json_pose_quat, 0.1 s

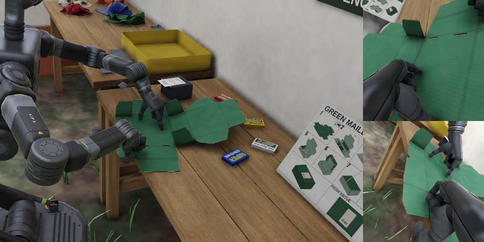R 419 -183 4, 5 15 -99, 36 92 16, 29, tips 16 16 107, 16 77 108, 6 43 74, -10 40 66, -21 39 59. L 531 34 13, 1 -2 -100, -67 74 -2, 73, tips 14 15 121, 15 -102 125, 6 -43 74, -10 -40 66, -22 -39 60. Base. Camera 276 -1412 851, 22 84 -49, 97 -21 9
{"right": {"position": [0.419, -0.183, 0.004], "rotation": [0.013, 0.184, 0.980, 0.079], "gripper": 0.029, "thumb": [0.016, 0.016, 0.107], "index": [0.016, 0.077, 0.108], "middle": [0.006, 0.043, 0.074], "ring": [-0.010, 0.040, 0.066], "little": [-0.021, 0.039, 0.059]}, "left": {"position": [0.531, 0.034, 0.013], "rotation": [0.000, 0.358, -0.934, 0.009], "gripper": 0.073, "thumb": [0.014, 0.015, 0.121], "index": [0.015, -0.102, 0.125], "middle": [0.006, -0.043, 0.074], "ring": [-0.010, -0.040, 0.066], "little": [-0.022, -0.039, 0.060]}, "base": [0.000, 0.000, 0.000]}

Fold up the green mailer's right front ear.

{"right": {"position": [0.420, -0.176, -0.003], "rotation": [0.013, 0.184, 0.980, 0.078], "index": [0.017, 0.078, 0.108]}, "left": {"position": [0.529, 0.037, -0.001], "rotation": [0.004, 0.365, -0.931, 0.002], "gripper": 0.058, "thumb": [0.018, 0.008, 0.123], "index": [0.014, -0.092, 0.127], "little": [-0.021, -0.039, 0.060]}}
